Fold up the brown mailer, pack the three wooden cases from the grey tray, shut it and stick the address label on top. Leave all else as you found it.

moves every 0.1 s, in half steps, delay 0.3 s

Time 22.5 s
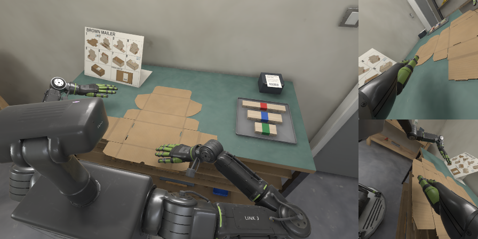C547 R493686357481598499417485554028t556603575i527640601m504653602r483645597l461621588e575653293 L392680457535593511411536472028t557396574i527359601m505347602r482355597l461379588e350664376

R497546501505510496500m500499502 L544550541522494509500
R498526499504506497500m500500501r499499502 L561534518513498505500
L577514495501508498500
R501500498t499500500l499502497 L583504484497512496500
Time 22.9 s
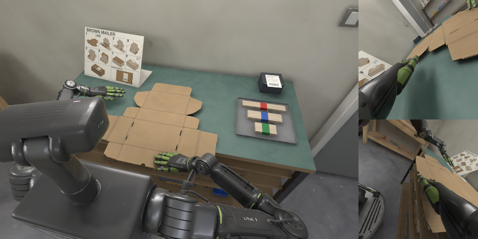C547 R490700356480598503419482556028t556604574i526640601m505653601r483646596l461621588e574656289 L399691466539591515410541487028t556396574i527359601m505347602r482355597l461379588e364659386

Rr500501499 L584502481496512495500
Rl499502496 L585500479496512495500
R498498499498502499500r500500499l499502496 L587500480497512496500
Rr500499501l499501496 L587500480497512496500
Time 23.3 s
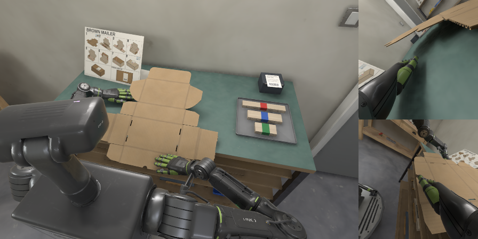C547 R490703356481598506421482558028t556604574i526640601m505653602r483645597l461622587e573658288 L417697467539591516409541493028t555396574i527359601m505347602r482355597l461379588e374663387

Rr499499500l499501496 L585500479497510496500
Rr499498502 L585498479496508498500
R500490500497498501500 L575498481496506498500
R498452504491496504500l500501500 L544498489
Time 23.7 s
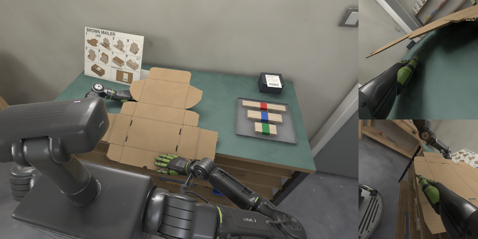C547 R490703356482598505421482559028t556604574i526640601m505653602r483646596l461623585e573658288 L434697464543590510410543499028t555396574i527359601m505347602r482355597l461379588e382664389

R494418512486500506500r499498502l500501500e509486534 L512500495
R481420537488514505500l500501501
R470444559496528500500r500501500l500498503
R465462563499534497500l500498503
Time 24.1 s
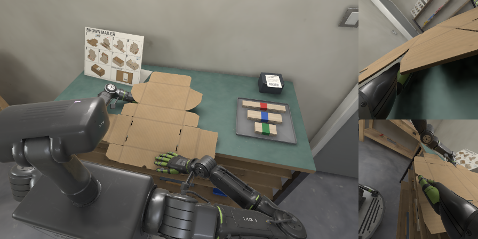C547 R490699356480598503420482558028t556604574i526640601m505653602r483645597l460624582e574657290 L450697460544590506410544503028t555396574i527359601m505347602r482355597l461379588e390664389

R466476557501536494500
R467486550502536492500r500500499
R465492545503536490500r500501498
R467496537506534489500
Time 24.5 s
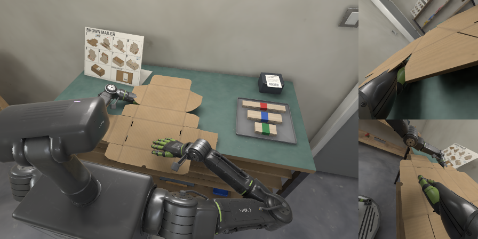C547 R484685369479598501434485574028t556604574i526641601m505653602r482645597l460623585e568665310 L450698460544590507410544503028t555396574i527359600m505347602r482355597l461379588e390665389

R468498531507534490500r500501498
R468506526511534492500r500502497
R468514526515530492500
R472530528518526496500r500503497
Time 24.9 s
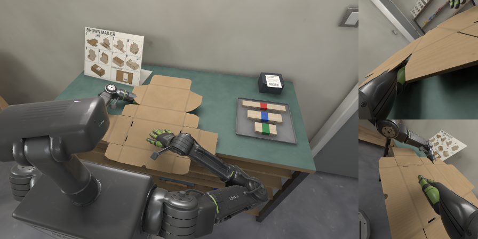C547 R477684377486599507452487587028t556604574i526641601m505653602r482644599l460623585e560671323 L450698460544590507410544503028t555396574i527359600m505347602r482355597l461379588e390665389

R477544531517522498500 Ll500501500
R486552522510512498500r500503497
R494554511504504500500r500502497
R499556502 Ll499496495
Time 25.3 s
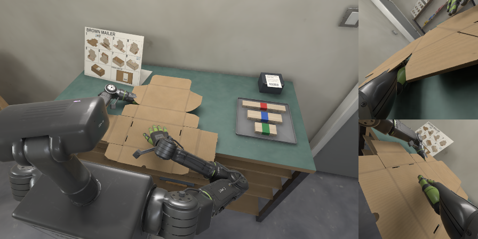C547 R470689385493598520475479594028t556604574i526641601m505653602r483644599l460623585e546681332 L450698460544590507410544503028t555396574i527359600m505347602r482355597l461379587e390665389

R501556498m500498502r500500499
R502542496i501501499r500498502 Ll499496495
R503528495490500497500i501497503m500496505r500499501
Ri501497503m501495506r500497503
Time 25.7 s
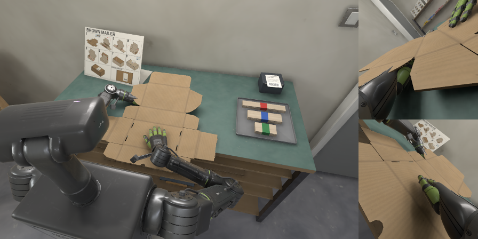C547 R469699388494596527479472594031t556604574i526644596m504656599r482646596l460623585e545685326 L450698460544590507410544503028t555396574i527359600m505347602r482355597l461381589e390665389

Ri501497502r500497503
Ri501496503 L502490496500502500500
R501520494i501497502m500493508r500496503 L508470489498510504500
Ri501497503r500496503 L512448477497520505500
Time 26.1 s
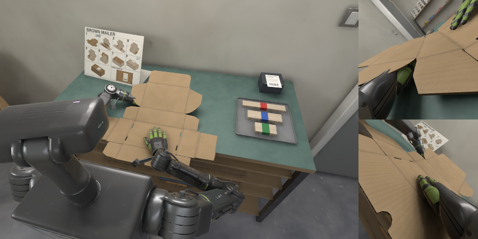C547 R469701389494595530479470593033t556604574i526647593m504658596r482648594l460623585e546686324 L450698460544589507410544503028t555396574i527359600m505347602r482355597l461380588e390664389

Ri501496505m500492509r500496503 L509438466495524509500
Rm501490511r500496502 L502440458493524510500e494472512
Ri501495506m501490512r499497502 L493446449494520511500t499499500
Rm501489512r499498500 L490458441496514512500t501500499
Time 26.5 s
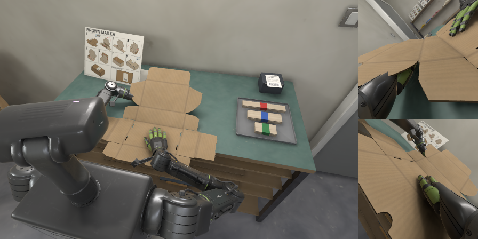C547 R469701389494595530479470593033t556604574i527646592m504657596r482648594l460623585e546686324 L451692458543590502410543509028t555396574i527359600m505347602r482355597l461380588e391661390

Ri502495507m501488513r500498500 L489476431500508513500t503500498
Rm502490512r500497502l501500500 L492494424500504513500t506501498
Ri502494508r500497503 L494516425499502506500
Ri502494507m502489513r500497504 L498532431499500497500t508502499
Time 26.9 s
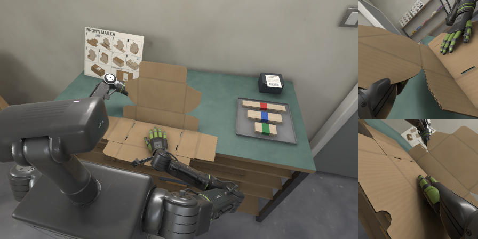C547 R469701389494595530480470593033t556604574i526646592m503657596r482648593l460623585e546686324 L450682447537593493409537520027t551395576i527359600m505347602r482355597l461380588e386661390

Ri502493508m502487514r501497505 L495544436499500493500t507502500
Ri501493509m502486515r501496505 L494538452t507503500
Ri501493509m502485516r501496505 L498500504500502500500t507503501
Ri501491510m502484516r501496505 L504462554502502505500t505503502
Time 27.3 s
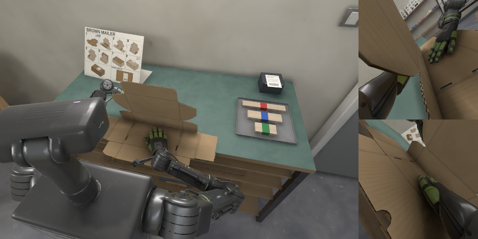C547 R469701389493595530480470593033t556604574i527646593m504658597r482647593l460623585e546686324 L449686430533594492408534521026t553394573i527359600m505347602r482355597l461380588e374676380

Ri501491510m502484516r501496506 L508456581t503502502
Ri501491510m502483517 L506472584500500500500t504502501
Rm502483516r501496506 L508496576499498493500
Ri501491509m502483517 L511514566501498489500
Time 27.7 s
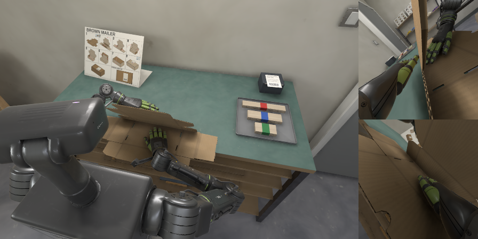C547 R469700389493595530480469593032t556604574i527645595m504656598r482646594l461623585e546686324 L449685431533594492408533522029t558397574i527359600m505347602r482355597l461379588e376673383

Rm502482517r501495506 L511528557503492490500t499500500
Rr501496505 L507538551507480490500t496498500
R500508491e499488520 L483538541508476493500t495498500
R498468490e497476541 L438528524504484497500
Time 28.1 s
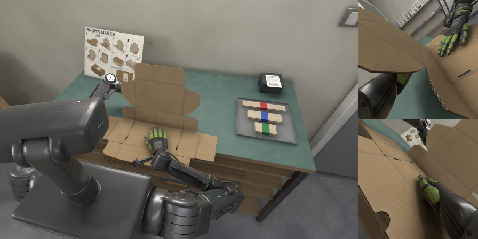C547 R469700389493595531480468593031t556604574i527644597m504655600r482645597l461623585e546686324 L450683447536593491410537521031t561398575i527359600m505347602r482355597l461379588e388660391

R500442491482492495500m501483515 L406516512503492499500t498499500
R505444494484480496500i500501499m500486511r499501499 L395512506
R513456498488470498500i499506494m499502498r499503497 L398506505500496500500
R518464500488468496500i499507493m499512490r499503496 L398498505499492502500
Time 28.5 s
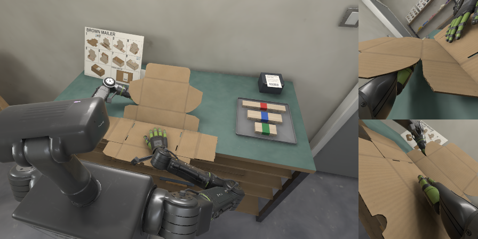C547 R469695388494596527479473594022t556604574i528637604m506644611r483642601l461623585e545682330 L443690457542591500410542510029t556396575i527359600m505347602r482355597l461379588e384661390

R518468505490468497500m499514488l499500500 L401492505500492504500t501500500
R514468507490468497500m499510491 L399490504502492505500
R514468507490468497500m500506494r500499500 L399490504502490505500
R513468509491468495500r500499500 L397492503502488505500
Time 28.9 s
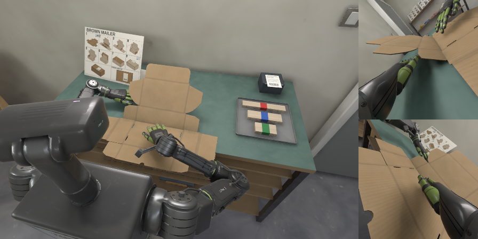C547 R472686388493598517459482589025t556604574i527642598m505645610r482644599l461623585e552673333 L420692458542591502409541506029t556396575i527359600m505347602r482355597l461379588e373660388

R515470510493468496500m500502498r500503496 L406482490501492507500t498499500e443488484
R514470512493468496500 L423466462493502510500
R513468514494468495500 L437454443490504511500
R510470514494470495500 L450452436494496512500t501500500
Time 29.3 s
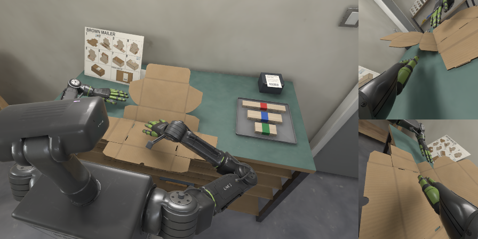C547 R474680390493599508437489577029t556604574i527643597m505653603r483639604l460623585e556665336 L398690459538592506408538499029t558397574i527359600m505347602r482355597l460379588e362658385

R508472515494472495500 L454454433496486516500
R507470517495472493500 L459454427498480517500
R508472515497472494500 L467456420497476514500t499500500
R505484507497482496500 L486462409498472512500t498499500l500501500
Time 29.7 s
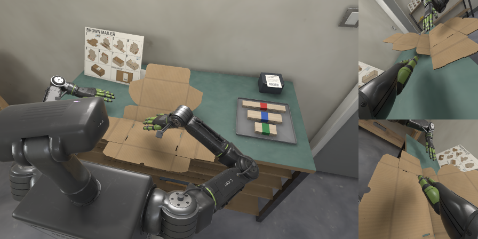C547 R477674393496600503422495563030t556604574i527643597m504654602r483641602l460623585e555660339 L385682449531595502405531497028t556396574i527359600m505347602r482355597l460379588e350660378

R502494501 L505470403497470510500e418474403
L515476406496470507500t499500500e428460408
L519478411496472507500l499496495e451478420
L519478411496472507500e477512436
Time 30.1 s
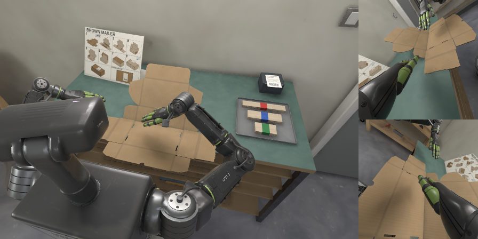C547 R478669396500600500412500547030t556604574i527643597m504654602r483642602l460623585e552655345 L377674431518598505404519478029t557397574i527359600m505347602r482355597l461379588e332660360

L517478412496470507500t500499500e490528445
L511486436497478505500
hold
L502498496497498501500
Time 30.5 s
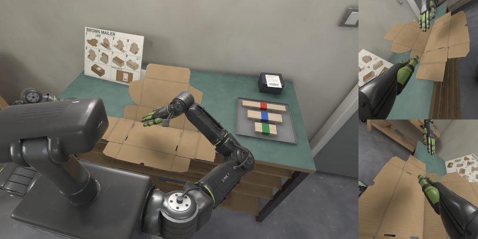C547 R478669396500600500412500547030t556604574i527643597m504654602r483642602l460623585e552655345 L381670412511599506411512457029t556397574i527359600m505347602r482355597l461380589e321657342

Lt501500500
Lt500501500i500498497
Lt501500500
Lt497499500
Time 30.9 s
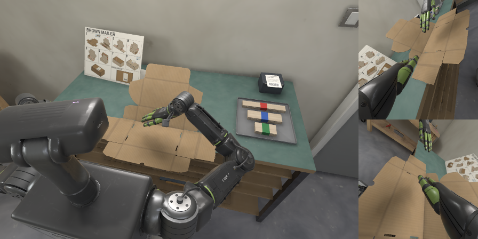C547 R478669396500600500412500547030t556604574i527643597m504654602r483642602l460623585e552655345 L382669404507600505416509447028t556396574i527358600m505347602r482355597l460379588e320660337

Lt493497500
R504498497 Lt495498500
Lt499500500
hold
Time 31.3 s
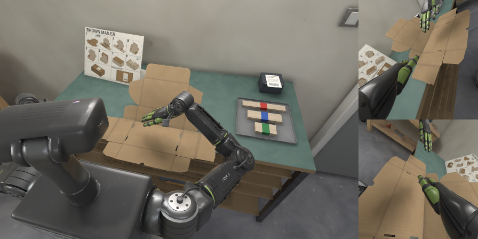C547 R478669396500600500412500547030t556604574i527643597m504654602r483642602l460623585e552655345 L382669404507600505415509447028t556396574i527359600m505347602r482355597l460379588e320659337

Lt503501500
hold
Rt501499501i500499501r500502498
Rt516486509i498493508m500495505
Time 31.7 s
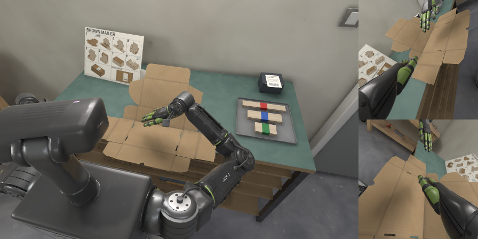C547 R478669396500600500412500547030t556604574i527643597m504654602r483642602l460623585e552655345 L382669404507600505415509447027t553395574i527359600m505347602r482355597l460379588e320659337

Rt522459526i497485515m500484513r501495504l502498503
Rt506429543i495470523m500468520r503480515l505493508 Lt501500500
Rt466411543i496469520m499465518r504474517l509486514
Rt445421526m500469510r504473514l510485514 Lt501501500
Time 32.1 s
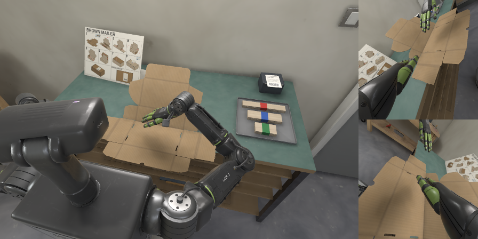C547 R478669396500600500412500547033t564597578i526640601m504651605r483643600l460623585e552655345 L382669404507600505415509447028t556396574i527359600m505347602r482355597l460379588e320660337

Rt453451508r502481508l507489509 Lt499500500
Rt476475497r501490504l504494504
Rt488491497m500498500l501498502
Rt493496499r500499500l501499501 Lt498499500 B497500500
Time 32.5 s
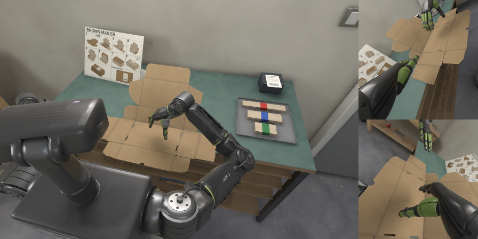C547 R478669396500600500412500547091t535503626i522607624m504611625r487613619l470608599e552655345 L382669404507600505415509447029t558397574i527359600m505347602r482355597l460379588e320660337

Lt501500500 B486501500
Lt501500500 B471502500
Rt499500500 Lt501500500 B459503499
B454504499
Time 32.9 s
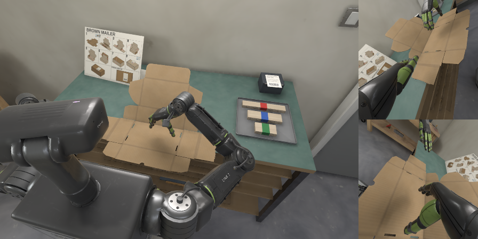C547 R478670395500600499412501547096t516488623i521606624m504606625r488607622l472605602e552655343 L381669403507600504415508447028t555396574i526359600m505347602r482355597l460379588e320660335

Lt499500500l500501500 B457503500
B469502500
B486501500
Ll499496495
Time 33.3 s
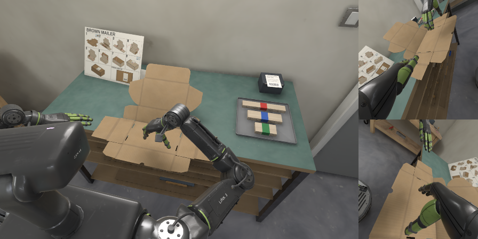C547 R472669377500600500412500547096t515488623i521606624m504606625r488607621l472605602e548655329 L376668385508600505415509448028t556396574i526359600m505347602r482355597l460379588e316660321

hold
hold
hold
hold
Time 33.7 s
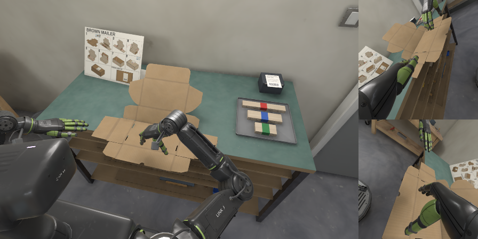C547 R471670373500600499412500547096t515488623i521606624m504606625r487607621l472605602e545655321 L375669381507600505415509447028t556396574i526359600m505347602r482355597l461380589e313659314

hold
hold
hold
hold
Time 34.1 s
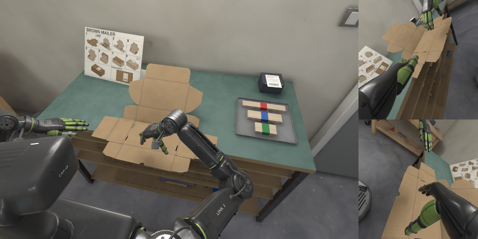C547 R471669372500600500412500547096t515488623i521606624m504606625r487607621l472605602e545655321 L375669380507600505415509448028t556396574i526359600m505347602r482355597l460379588e313660314

hold
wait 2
R512512533500492500500 L524522472504498493500
R521526567499484497500 L548544446507498486500
R525530578497480496500 L556552437507498483500
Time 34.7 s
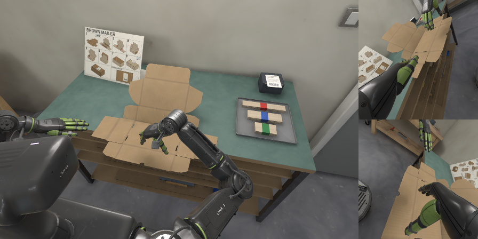C547 R471669373500600500412500547096t515488623i521606624m504606625r487607621l472605602e545655321 L375669381507600505415509448028t556396574i526359600m505347602r482355597l460379588e313660314

R525530578499480497500 L556552437507498483500
R526530579499482497500 L555554438507502481500
R525530574500482496500 L551554445508506480500
R518534557502486496500 L551558450510508476500
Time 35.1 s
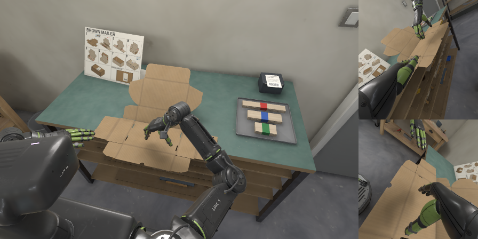C547 R475675387502600498407503536096t515488623i521606624m504606625r487607621l472605602e540655326 L385678370518598510418520447028t556396574i526359600m505347602r482355597l460379588e318674305

R511540535501492498500 L550562452511510474500
R506542514 L553562451515506476500
R504540502 L559560452515502476500
R506540497 L572550461512500481500
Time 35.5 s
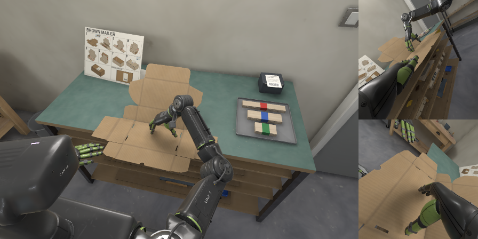C547 R479683402505600498403505525096t515488623i521606624m504606625r487607621l472605602e531653334 L397691359535593516420538453028t556396574i526359600m505347602r482355597l460379588e331689285

R505536498m498502502 L583538475506500489500
L587532480504498493500e569518464
Rm498501503 L588530478503494495500l500501500e560510463
L589528472504492497500e535498468
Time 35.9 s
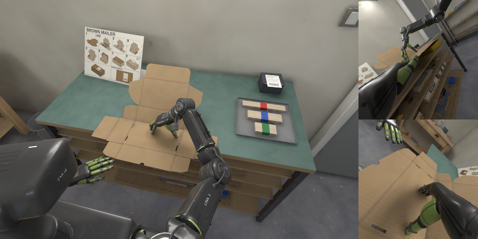C547 R479685402501600501403501525096t515488623i521606624m505606623r487607621l472604602e530656333 L413703350549584524427554459028t556396574i526359600m505347602r482355597l460379588e347695264

Rm497501504 L589522476502490501500e528500481
L581506508494490511500l499496495e552530525
Rm496501504 L570486543489494517500e566556582
L538468553492504511500e517550619
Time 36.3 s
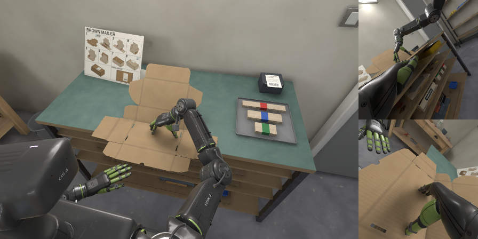C547 R479685403500600502403499524096t515488623i521606624m505606623r487607621l472604602e530656333 L433709345550582528430557457028t556396574i526359600m505347602r482355597l461382591e359697257

L507454547495516504500e458526636
L490444537495524506500e454510645
Rm496501502 L486436536492526511500e478502646
L490432536493518514500r499497497e508496641
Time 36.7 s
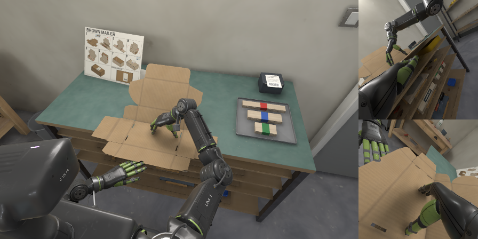C547 R479685403499600502403499524096t515488623i521606624m505607625r487607621l472604602e530656333 L445706352541588524425548454028t556396574i526359600m505347602r483357599l460380588e368706272

L500430538494508515500r498496495e529490635
R502536496491500486500m497500501 L506430544493502521500l499495493e547476644
L510434550492498525500r498496495l498494492
L513444554488496528500r498496495l498494492e551444639
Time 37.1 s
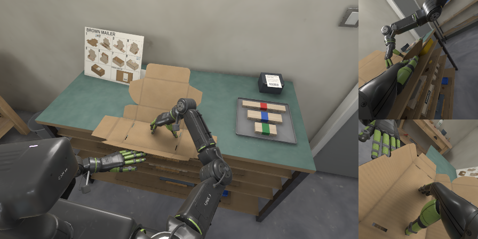C547 R479685403499600502403498524096t515488623i521606624m504607626r487607621l472604602e530656333 L442693358535593513414537464028t556396574i526359600m505347602r483358601l461382591e362707302

Rm498498502 L513458552486492531500l497495492e532428629
L515474544486488531500r498497496l498496493e515422609
L518486539484486530500r499499499l497496493e509422591
Rm499497502 L519492533483486529500r499499499l497497494e513424574
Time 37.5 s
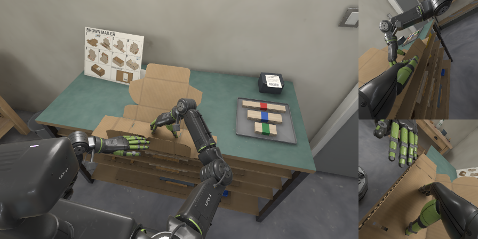C547 R479685403499600502403499524096t515488623i521606624m503608625r487607621l472604602e530656333 L443681367514599506409516461028t556396574i526359600m505347602r483354596l462379588e372699333

L514496525484490526500r500502503l497498494e510432559
L502502510495498504500m498500500l500500499e474466525
Rm499497503 L489506492507506481500m498500500r501503503e437500487
Rm499496503 L481508476513512471500r501502502l501501502e425524461
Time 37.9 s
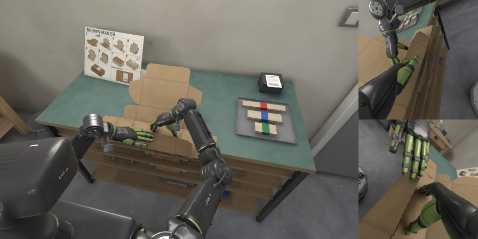C547 R479685403499600502403499524096t515488623i521606624m503608624r487607621l472604602e530656333 L446677375489599495414488451029t556396574i526359600m506346602r481352594l459376584e375678357

L479512471514514469500
Rm499496503 L480522465514512469500m497499499
Rm499495503 L479522462512510472500m499500500r499502502
L471484474503512490500r499502503
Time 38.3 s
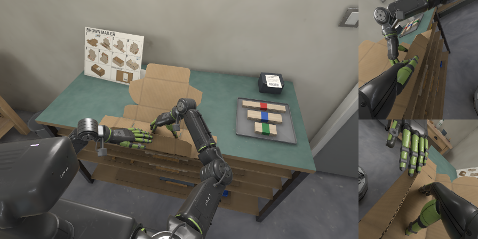C547 R479685403499600502403499524096t515488623i521606624m504608625r487607621l472604602e530656333 L444679371507600504410508457029t556396574i527359600m504347602r483354596l460377584e361682350

Rm499495504 L459444492496514507500m501500500l500502502
L448434513494514512500m501500500r498501502
L440448529494512511500r499500500
Rm499495503 L429464544495512509500r500499499l500499500
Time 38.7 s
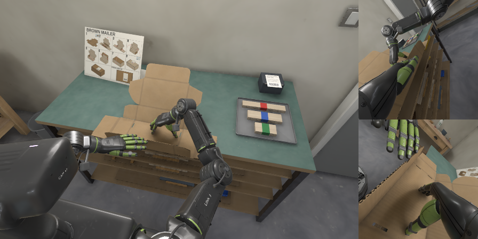C547 R479685403499600502403499524096t515488623i521606624m504607625r487607621l472604602e530656333 L438675365517598507408518467029t556396574i527358600m503347602r483356598l460377585e351682344

L424476555498512508500e462472496
L423482561499510506500
L424484560499510506500l500500499
Rm499495502 L424482560499510506500i500499499l500499498
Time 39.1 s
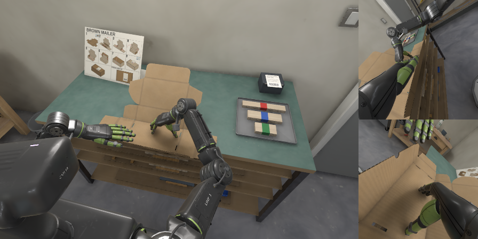C547 R479685403499600502403498524096t515488623i521606624m504607626r487607621l472604602e530656333 L422666372511599503404511475029t556396574i527358600m504347602r482355598l460377585e343673347

L431484563499510506500
L457494579500512500500i500499498l500499499
L485506594500516496500l500499498
L500512599499518493500l500499499
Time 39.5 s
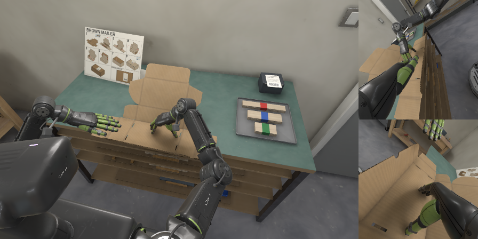C547 R479685403499600502403498524096t515488623i521606624m504607625r487607621l472604602e530656333 L407662383508600502402508482029t556396574i527358599m504347602r482355598l460378586e338668346

L504510601502516492500i500499499l500499498
L503510603502516492500i500499499
L502510596501516494500
L503508560502510496500i500498498
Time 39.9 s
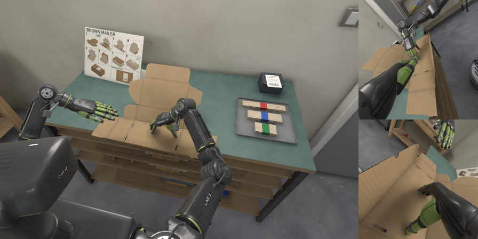C547 R479685403499600502403499524096t515488623i521606624m504606625r487607621l472604602e530656333 L403663406514599500401514496028t556396574i526360601m504347602r482355598l461378586e346663355

Li500498497l499498498
Li500499498
hold
Li500500499l500498498
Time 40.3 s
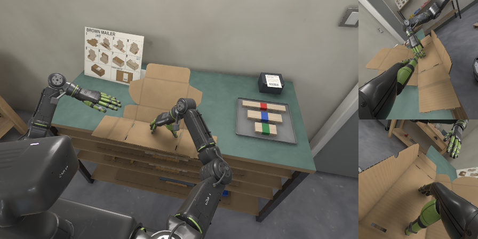C547 R479685403499600502403498524096t515488623i521606624m504606625r487607621l472604602e530656333 L403664419518598499402518504029t556396574i526358599m504347602r482355598l461378587e353658361

L501500503500500500500i500499499
Li500499499
L502500501t512509506i499504504m500503503r500501500l500499498
Rm499496503 Lt523535522i497516513m500514512r501507507l500501501
Lt512565540i496523517m500528519r503516514l504506507
